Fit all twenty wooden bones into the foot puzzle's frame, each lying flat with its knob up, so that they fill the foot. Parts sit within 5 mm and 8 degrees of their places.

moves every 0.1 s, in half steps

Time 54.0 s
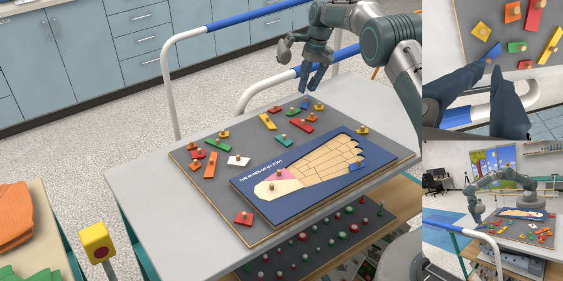C536 R559663537477597496405476478017e588587446

hold
R502506488
R503516478
R503524478
R502526486498500500500
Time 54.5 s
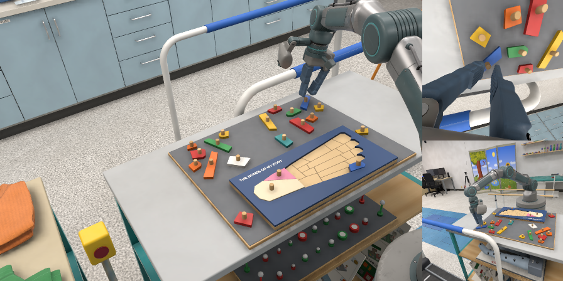C536 R560666534477597496405476478017e588584445

R501526494
R501522496
R499512496
R499506496502500500493
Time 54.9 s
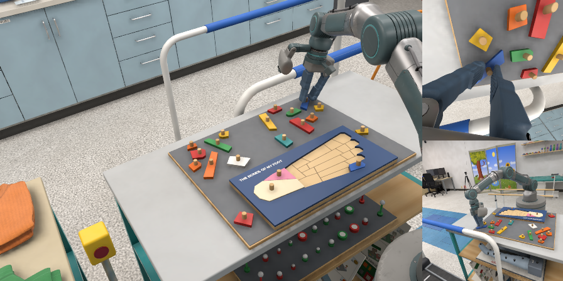C536 R560671534477597495405476479017e588586446

hold
hold
hold
R500498498500500500497
